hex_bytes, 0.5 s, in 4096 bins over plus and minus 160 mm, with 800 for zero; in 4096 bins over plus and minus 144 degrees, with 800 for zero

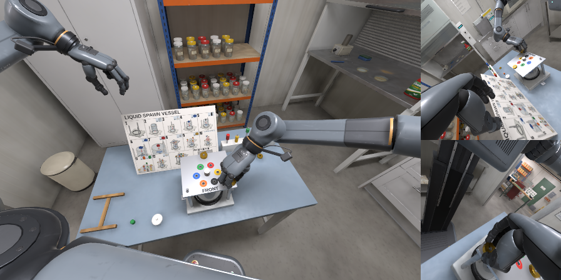R 76 475 236, -5 100 -4, -85 -7 -52, 20, tips 17 27 123, 25 63 124, 6 64 124, -14 43 57. L -330 260 461, 0 100 0, -99 0 -16, 40, tips 16 -18 123, 26 -75 125, 6 -75 125, -13 -40 67. Base. Head 10 48. Camera 671, 0 74 67, 100 0 0

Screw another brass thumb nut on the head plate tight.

7F37F3820807805789AB67F773D81E80F88C8108008948107FF7F381B800800800800800800946800800800800800800800800800800800800800800800800800
